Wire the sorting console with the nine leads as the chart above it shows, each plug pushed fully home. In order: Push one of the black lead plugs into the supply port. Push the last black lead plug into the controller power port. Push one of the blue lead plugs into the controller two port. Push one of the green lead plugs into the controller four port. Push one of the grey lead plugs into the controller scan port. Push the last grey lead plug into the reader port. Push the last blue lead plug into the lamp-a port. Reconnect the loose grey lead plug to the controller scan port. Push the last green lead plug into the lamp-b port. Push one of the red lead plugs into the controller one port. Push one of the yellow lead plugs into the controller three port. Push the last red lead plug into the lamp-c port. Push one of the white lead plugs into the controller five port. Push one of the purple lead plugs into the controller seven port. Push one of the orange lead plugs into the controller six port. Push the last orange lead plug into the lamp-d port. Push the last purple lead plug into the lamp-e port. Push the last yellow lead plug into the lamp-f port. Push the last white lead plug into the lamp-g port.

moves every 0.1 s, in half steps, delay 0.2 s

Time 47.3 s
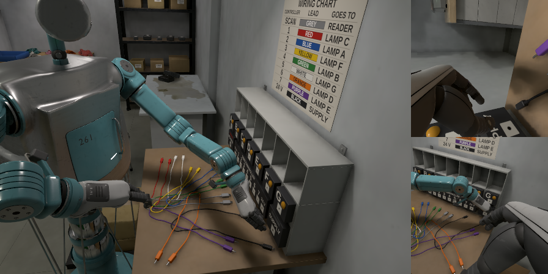C527 R454599359494585552597492524096t515488623i521606624m504606625e366563303 L548647396567574499502500600015t515474624i515432625m506456574e478609479

L516554499498510501500
L506540500
L500522500
hold
L500502500
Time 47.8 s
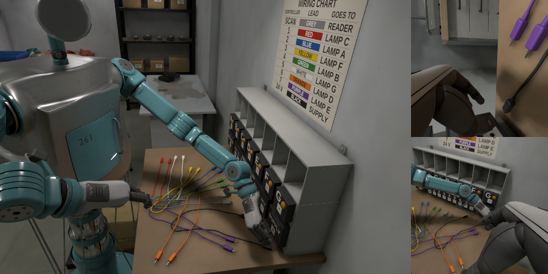C527 R454599359494585552597492524096t515488623i521606624m504606625e366563303 L554660394565575486521501598015t515474624i515432625m506456574e481603472

hold
hold
L500520500502502499500
L500540500
L502544499
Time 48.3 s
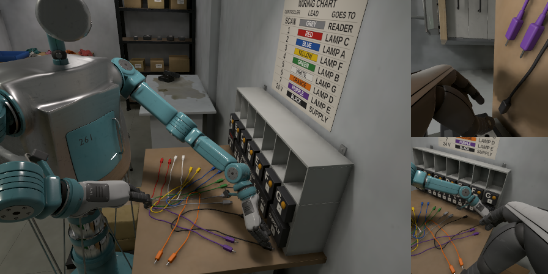C527 R454599359494585552597492524096t515488623i521606624m504606625e366563303 L554661394565574486521501598015t515474624i515432625m506456574e480603471

L502534499
L500520500
hold
hold
hold
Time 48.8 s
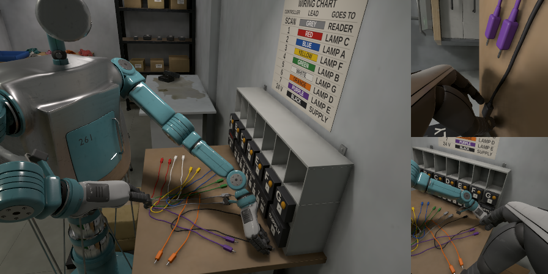C527 R454599359494585552597492524096t515488623i521606624m504606625e366563303 L554670394565574485522500598015t515474624i515432625m506456574e478601461

hold
hold
hold
L500498500
hold
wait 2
